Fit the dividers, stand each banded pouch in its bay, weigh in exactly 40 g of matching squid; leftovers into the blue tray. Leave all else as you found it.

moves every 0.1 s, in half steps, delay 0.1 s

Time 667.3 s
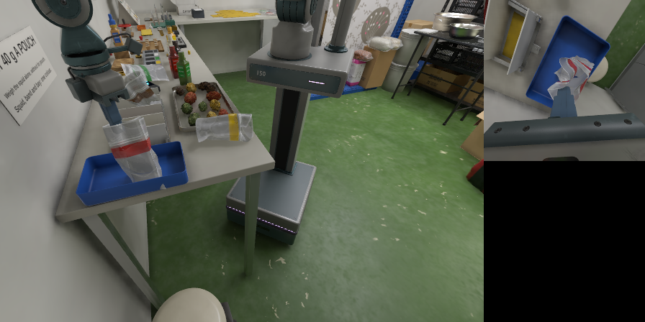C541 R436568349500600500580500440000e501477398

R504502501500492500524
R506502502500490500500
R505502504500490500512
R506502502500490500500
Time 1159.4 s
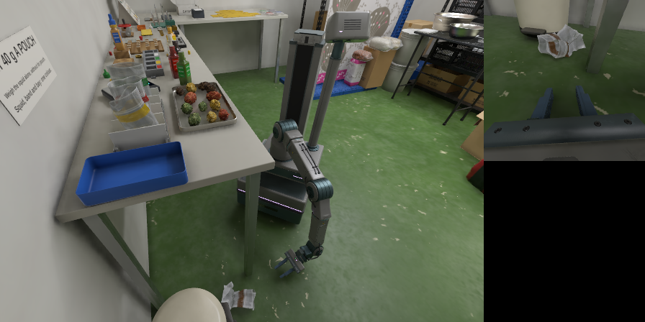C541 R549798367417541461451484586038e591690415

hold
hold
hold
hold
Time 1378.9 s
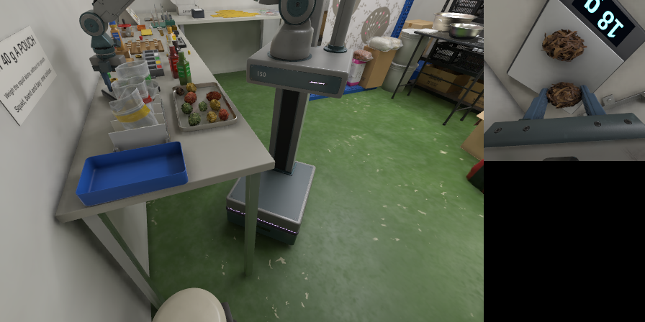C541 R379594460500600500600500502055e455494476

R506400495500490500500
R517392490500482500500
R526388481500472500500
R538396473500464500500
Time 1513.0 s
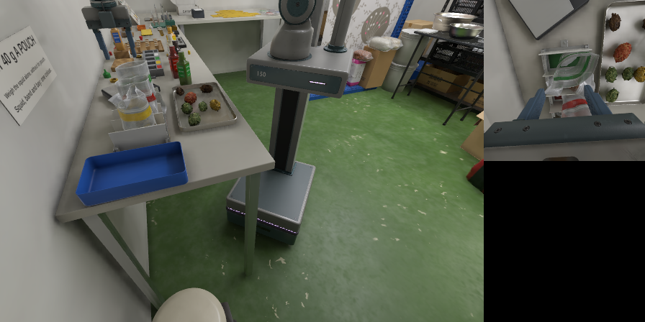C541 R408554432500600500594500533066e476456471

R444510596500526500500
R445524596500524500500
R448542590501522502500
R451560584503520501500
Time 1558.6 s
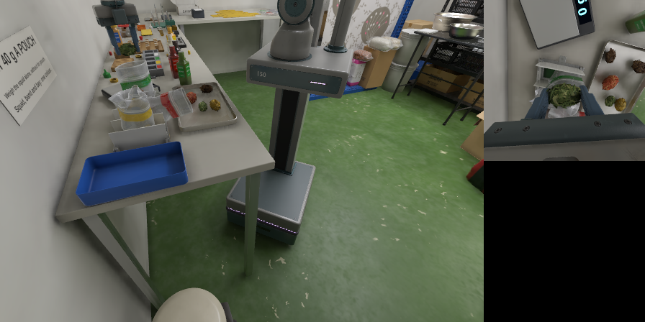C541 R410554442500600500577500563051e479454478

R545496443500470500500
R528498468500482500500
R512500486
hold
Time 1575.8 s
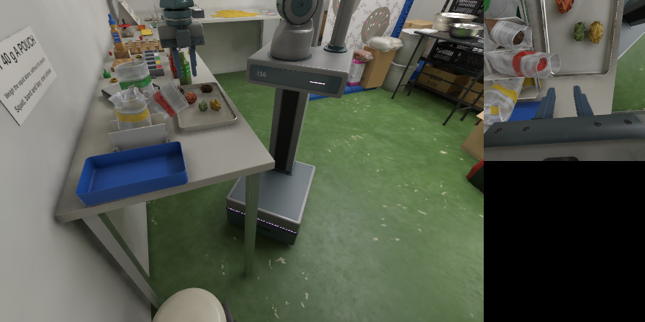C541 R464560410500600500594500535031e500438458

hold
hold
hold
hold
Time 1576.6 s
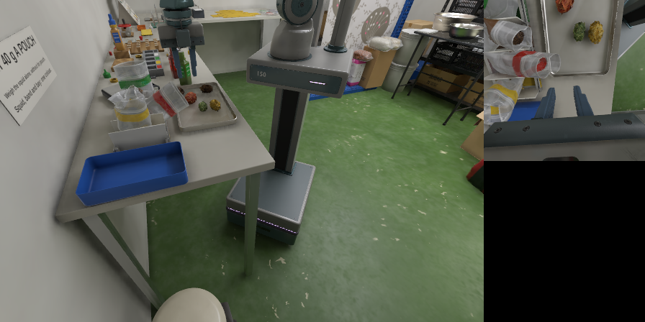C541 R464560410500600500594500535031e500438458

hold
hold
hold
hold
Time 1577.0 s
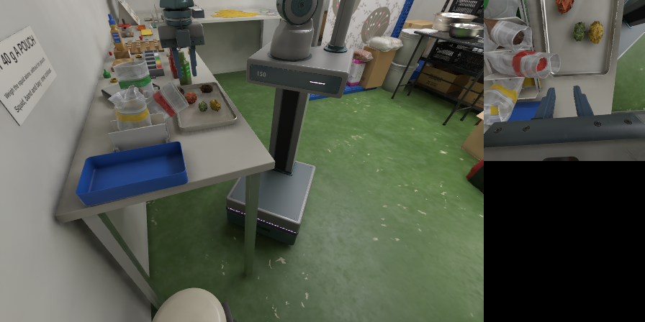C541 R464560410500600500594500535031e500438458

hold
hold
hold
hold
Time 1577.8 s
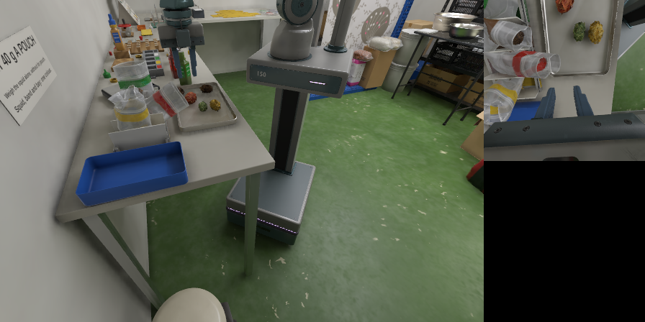C541 R464560410500600500594500535031e500438458

hold
hold
hold
hold
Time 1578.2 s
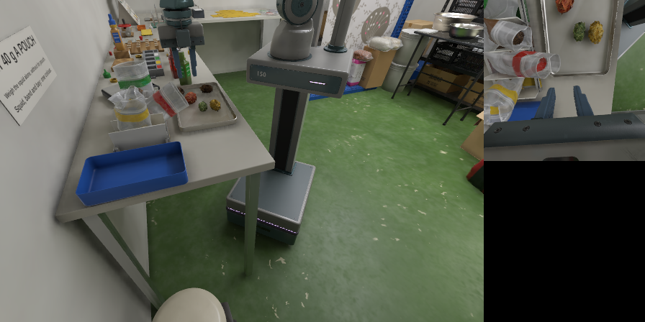C541 R464560410500600500594500535031e500438458

hold
hold
hold
hold
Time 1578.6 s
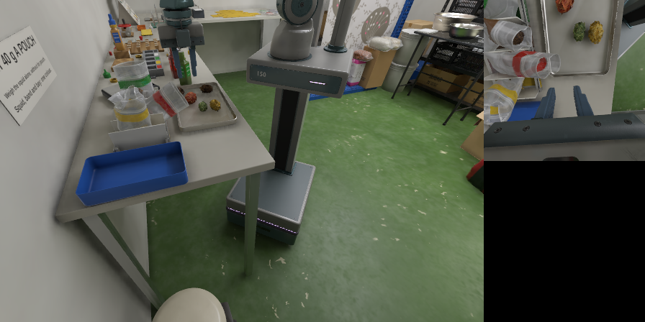C541 R464560410500600500594500535031e500438458

hold
hold
hold
hold
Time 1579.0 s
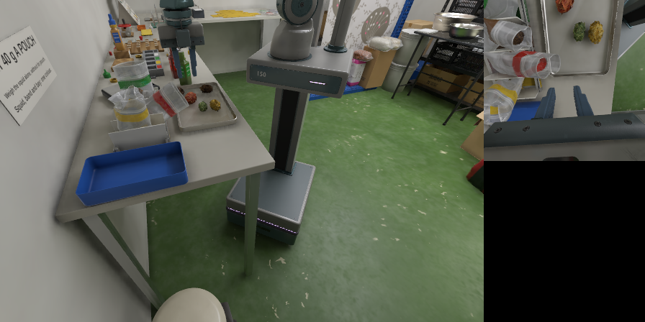C541 R464560410500600500594500535031e500438458

hold
hold
hold
hold
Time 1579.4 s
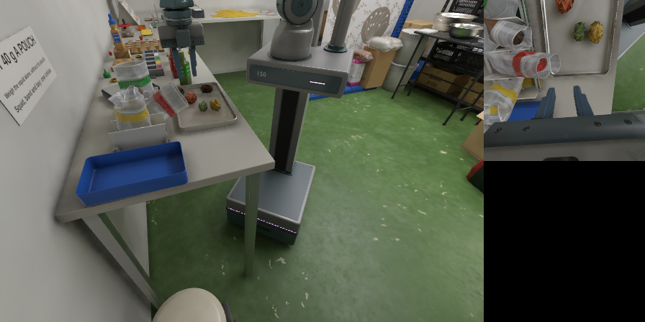C541 R464560410500600500594500535031e500438458

hold
hold
B493500500
B478500500
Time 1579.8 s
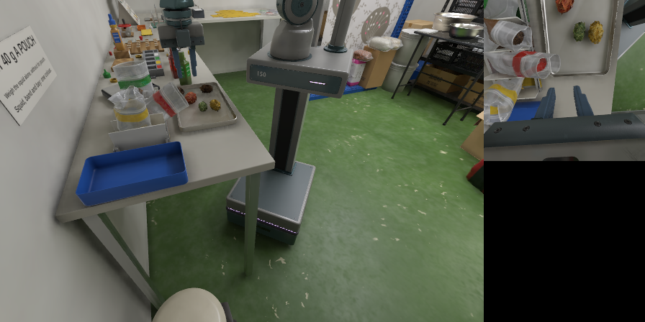C541 R464560410500600500594500535031e500438458

B462500500
B452500499
B453500499
B463500499
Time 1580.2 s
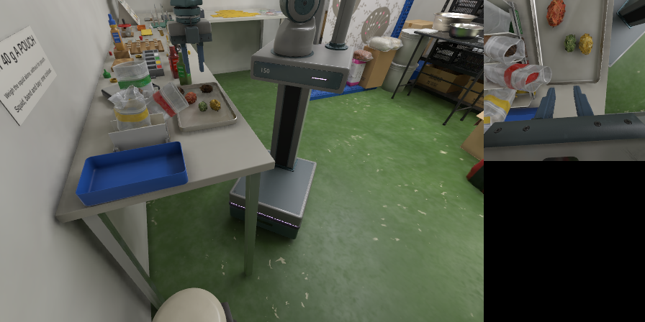C541 R469560422500600500594500535031e505438470

B480500500
hold
hold
hold
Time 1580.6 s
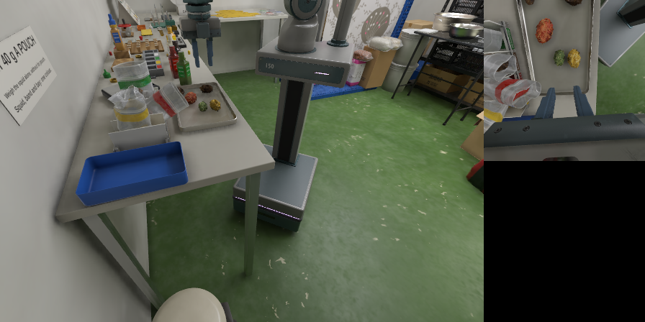C541 R473560431500600500594500535031e509438479

hold
hold
hold
hold
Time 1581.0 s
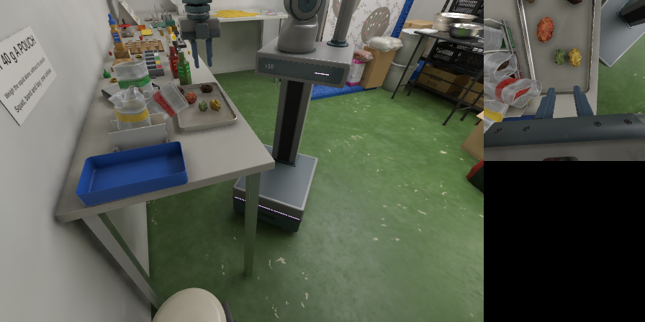C541 R473560431500600500594500535031e509438479

hold
hold
hold
hold
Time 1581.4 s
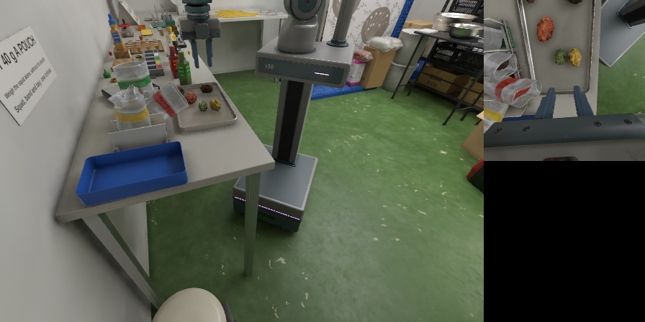C541 R473560431500600500594500535031e509438479

hold
hold
hold
hold
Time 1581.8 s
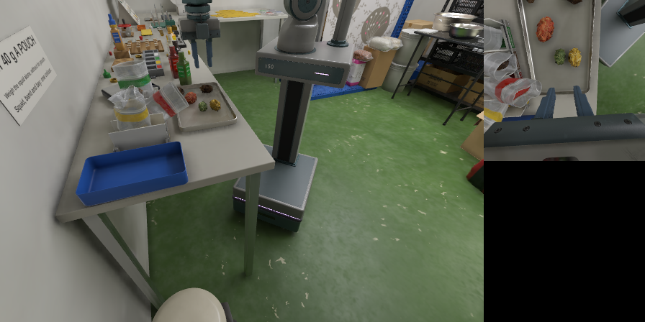C541 R473560431500600500594500535031e509438479

hold
hold
hold
hold
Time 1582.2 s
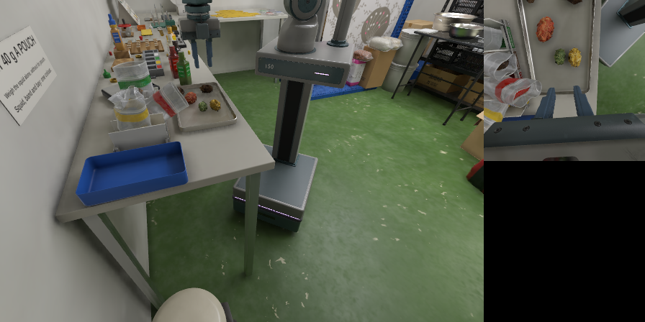C541 R473560431500600500594500535031e509438479

hold
hold
hold
hold
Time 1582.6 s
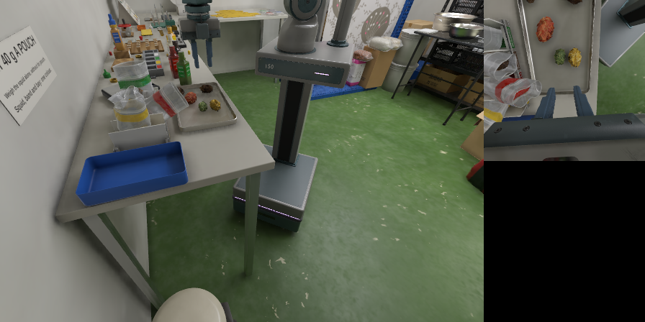C541 R473560431500600500594500535031e509438479

hold
hold
hold
hold
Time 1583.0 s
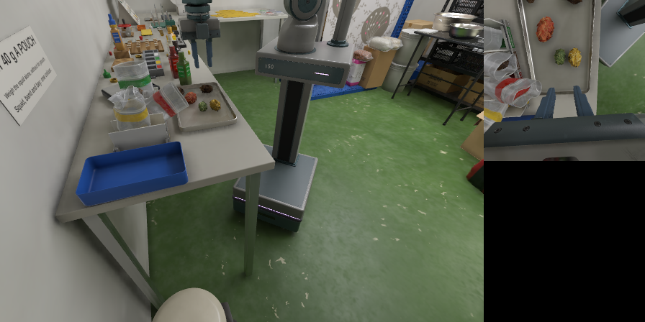C541 R473560431500600500594500535031e509438479

hold
hold
hold
hold
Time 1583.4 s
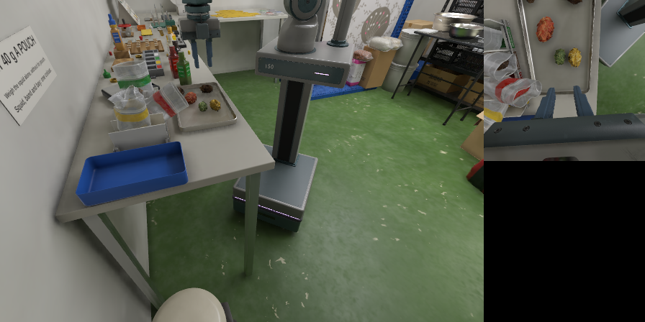C541 R473560431500600500594500535031e509438479

hold
hold
hold
hold
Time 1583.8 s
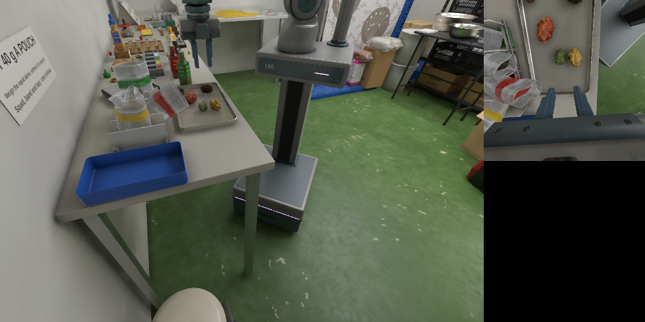C541 R473560431500600500594500535031e509438479

hold
hold
hold
hold
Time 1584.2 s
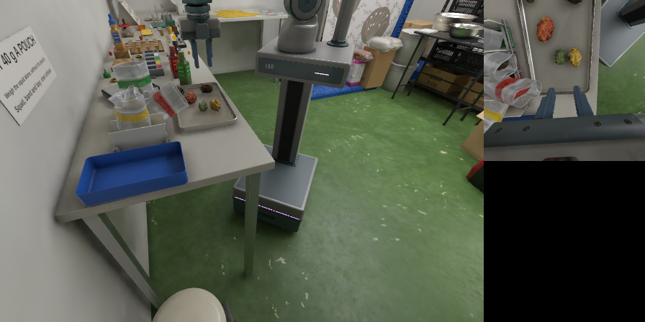C541 R473560431500600500594500535031e509438479

hold
hold
hold
hold
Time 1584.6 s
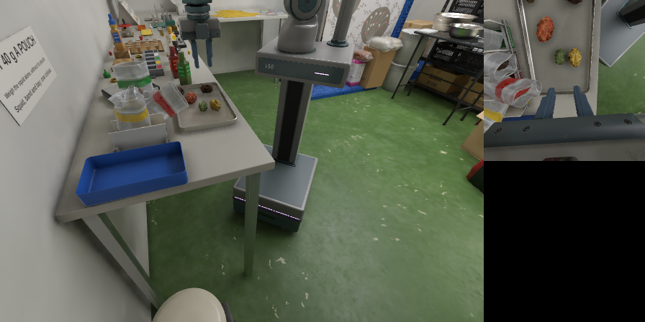C541 R473560431500600500594500535031e509438479

hold
hold
hold
hold
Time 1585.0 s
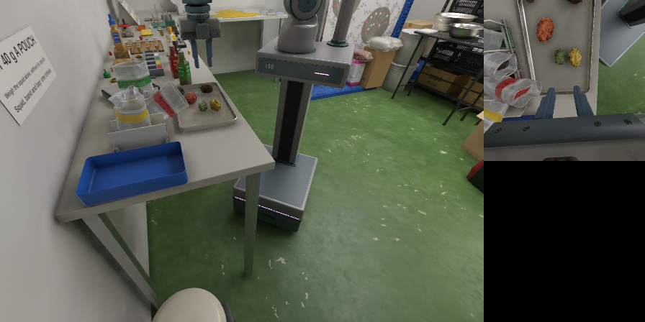C541 R473560431500600500594500535031e509438479

hold
hold
hold
hold
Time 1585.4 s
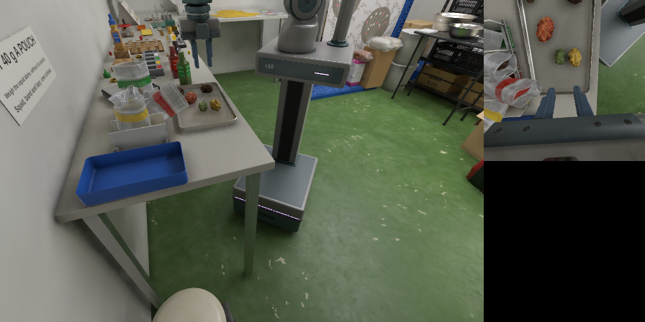C541 R473560431500600500594500535031e509438479

hold
hold
hold
hold
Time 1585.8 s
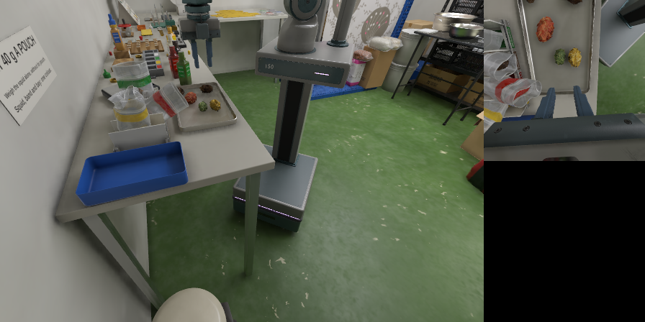C541 R473560431500600500594500535031e509438479

hold
hold
hold
hold
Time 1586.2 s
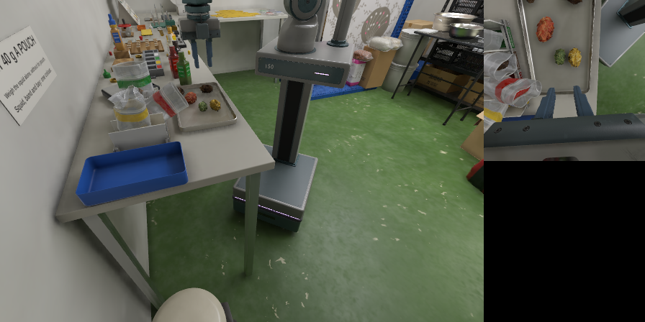C541 R473560431500600500594500535031e509438479

hold
hold
R502504495498500501500
R505510487496500500500
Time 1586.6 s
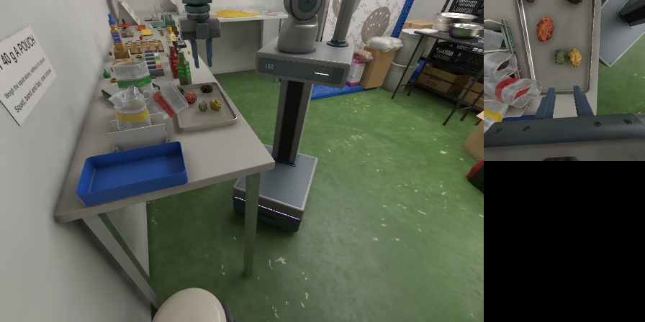C541 R473560431500600500594500535031e509438479

R511520476491500500500e494506485
R515530463485500500500e493506475
R518538451481500502500e492510466
R522546445478502505500e491514460
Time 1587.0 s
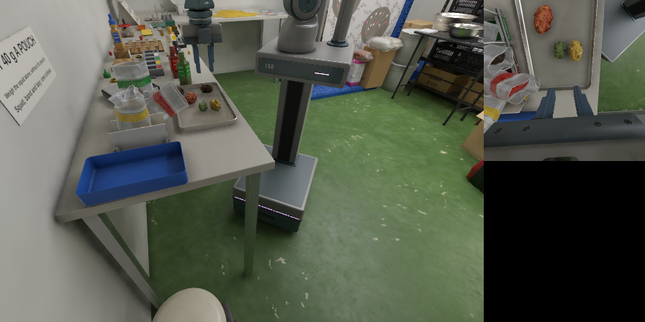C541 R474564426500600494594502535031e508439476

R521550443477504508500e493516453
R518550442476506510500e494518446
R512550447476506515500e497520438
R505550456478508520500
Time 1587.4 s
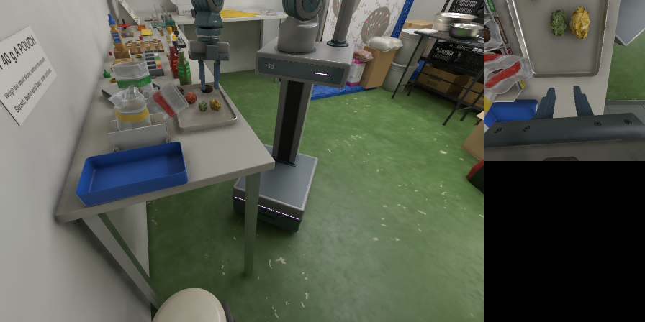C541 R478572416496598481594510532031e506442467

R496544467481510528500
R489536479484512533500
R478526490489510540500e524524424
R468514503493510544500e527524427
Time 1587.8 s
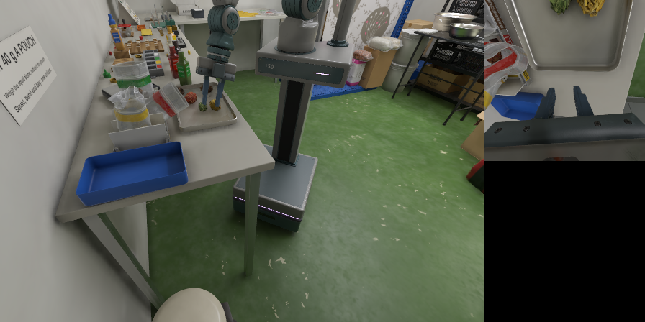C541 R478583408476591467592532522031e508447452

R462500514496508547500e533524429
R461486521499508548500e538522431
R463474525502506549500e541522439
R465466524502504549500e542522445
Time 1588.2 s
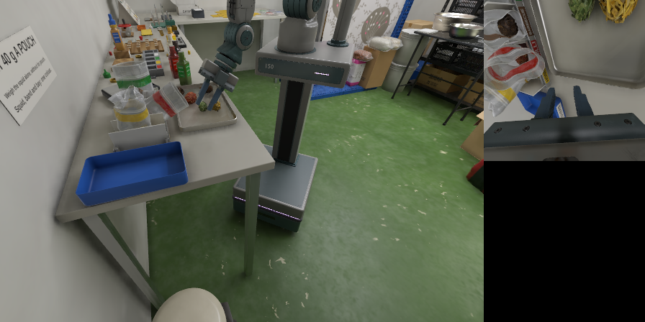C541 R471584410447578466578560516031e514451438

R470460522504502544500e540520452
R477460518503502538500e535514461
R482462514503500532500e529512470
R488474512503500523500
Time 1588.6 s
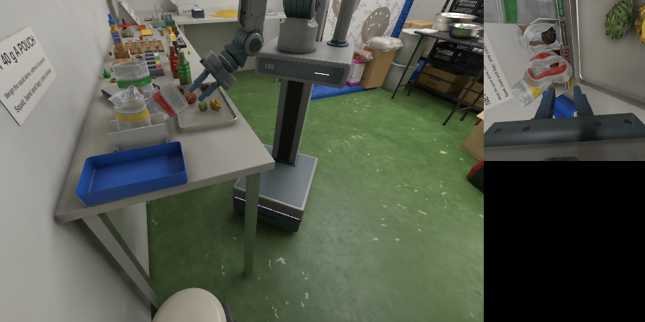C541 R464576415425558469556581516031e522455429

R493482505502500514500
hold
hold
hold
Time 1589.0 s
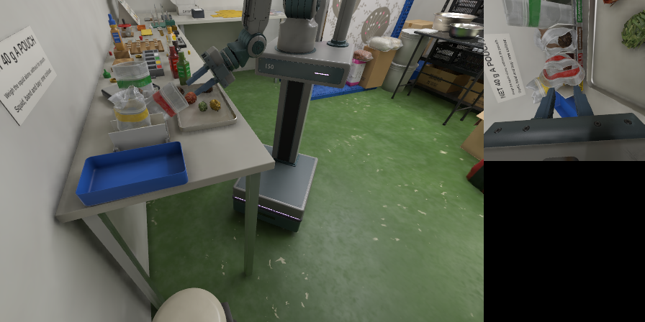C541 R463572416419550470547587518031e524456426

R500500500
hold
hold
hold
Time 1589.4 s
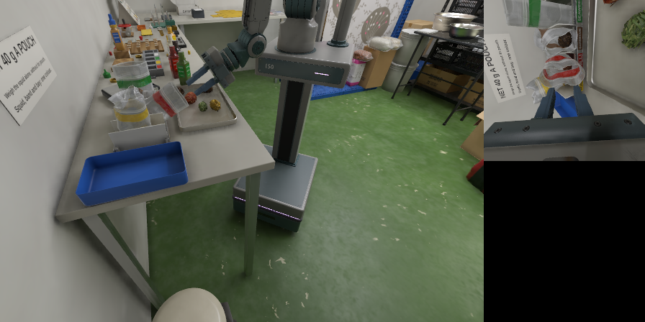C541 R463572416419550470547587518031e524456426

hold
hold
hold
hold
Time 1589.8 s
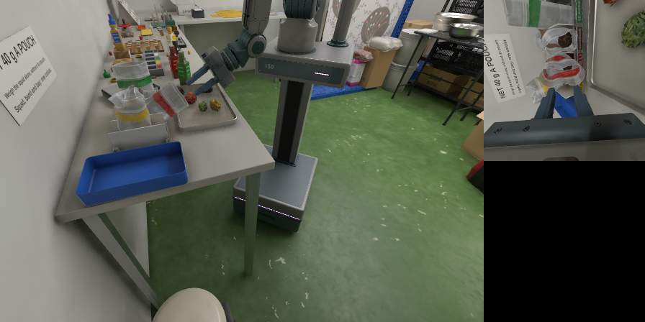C541 R463572416419550470547587518031e524456426

hold
hold
hold
hold
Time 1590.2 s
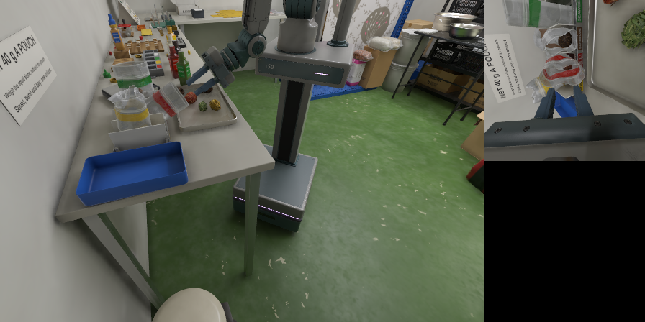C541 R463572416419550470547587518031e524456426

hold
hold
hold
hold
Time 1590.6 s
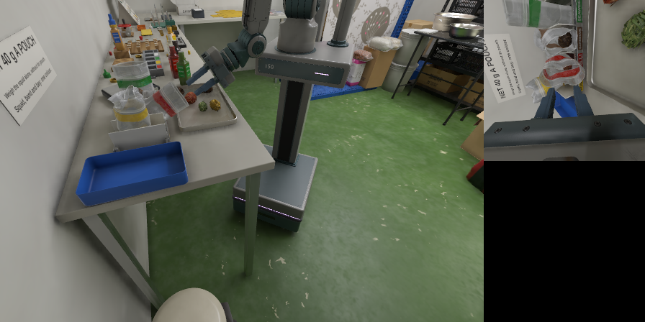C541 R463572416419550470547587518031e524456426

hold
hold
hold
hold
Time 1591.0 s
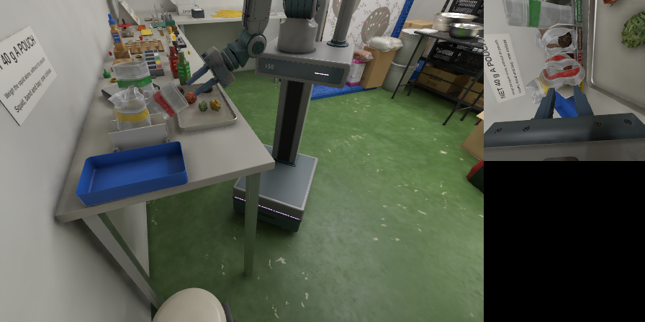C541 R463572416419550470547587518031e524456426

hold
hold
hold
hold
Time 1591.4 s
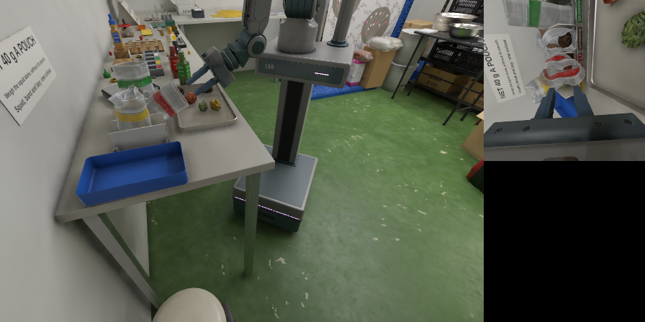C541 R463572416419550470547587518031e524456426

hold
hold
hold
hold
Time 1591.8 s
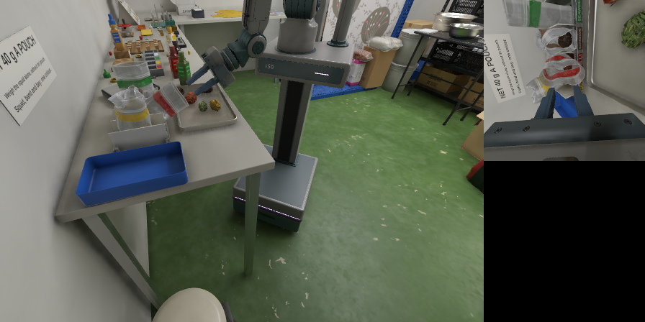C541 R463572416419550470547587518031e524456426

hold
hold
hold
hold
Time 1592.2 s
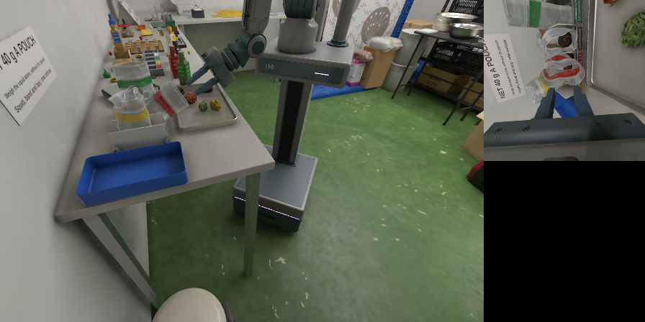C541 R463572416419550470547587518031e524456426

hold
hold
hold
hold
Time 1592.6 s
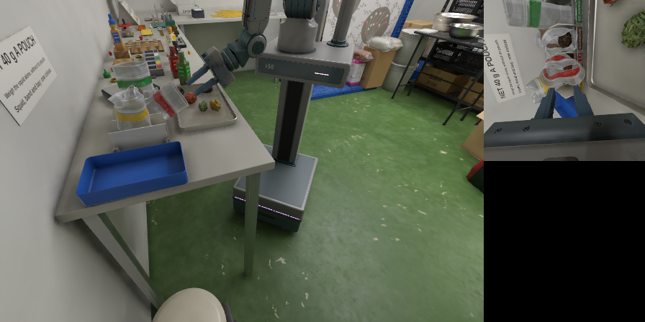C541 R463572416419550470547587518031e524456426

hold
hold
hold
hold
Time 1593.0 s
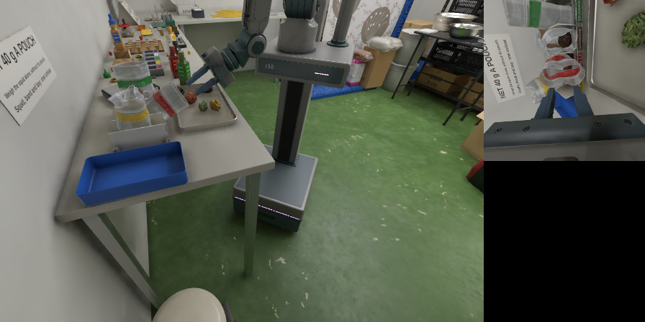C541 R463572416419550470547587518031e524456426

hold
hold
hold
hold
